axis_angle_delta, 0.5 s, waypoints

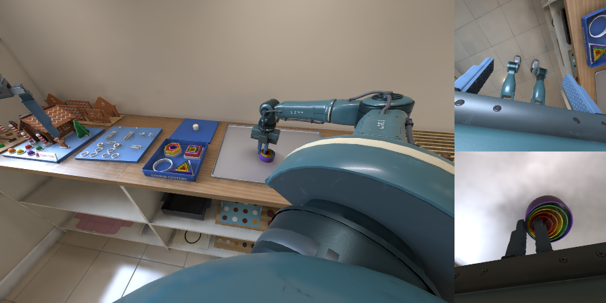R 346 -556 32, 0 0 -100, -95 -31 0, 14. L 511 57 323, 0 0 -100, 0 -100 0, 110. Base. Head -46 40. Camera 89 -61 482, 53 -55 -64, -72 -70 0

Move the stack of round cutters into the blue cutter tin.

right position: 0.0 0.0 5.2; gripper: 1.0
base: 0.0 0.0 0.0
